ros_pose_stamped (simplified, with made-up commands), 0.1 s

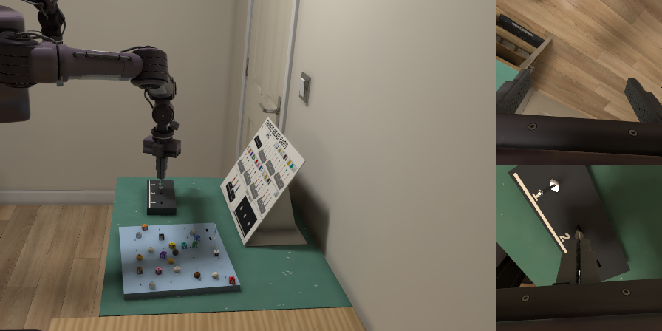R 531 -77 95, 0 0 -100, 64 -77 0, 2. L 350 374 320, 0 0 -100, 0 100 0, 110. Base. Camera -267 -1477 764, 59 72 -36, 79 -61 8
right_pose: {position: {x: 0.5306, y: -0.0773, z: 0.0945}, orientation: {x: -0.940, y: -0.341, z: 0.001, w: 0.001}}
right_gripper: {position: 0.0022}
left_pose: {position: {x: 0.3505, y: 0.3742, z: 0.3195}, orientation: {x: 0.000, y: -1.000, z: 0.001, w: 0.001}}
left_gripper: {position: 0.1100}
base: {forward: 0.0000, left: 0.0000, turn_left: 0.000}

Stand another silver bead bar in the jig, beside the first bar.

right_pose: {position: {x: 0.5312, y: -0.0776, z: 0.0928}, orientation: {x: -0.942, y: -0.337, z: 0.002, w: 0.001}}
right_gripper: {position: 0.0004}
base: {forward: -0.0001, left: -0.0002, turn_left: 0.000}
